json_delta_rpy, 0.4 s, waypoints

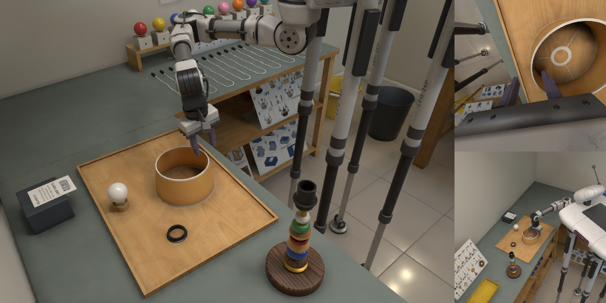R 544 167 125, -12 -6 -99, 89 44 -13, 46. Base. Camera 580 1016 762, -10 -78 -61, -99 14 -3

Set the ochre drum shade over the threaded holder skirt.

{"arm": {"position": {"x": -1.0, "y": 0.1, "z": -37.5}, "rotation": {"roll": 0.0, "pitch": 0.0, "yaw": 0.5}, "grip": 0.31}, "base": {"forward": -0.2, "left": 0.1, "turn_left": 0.0}}
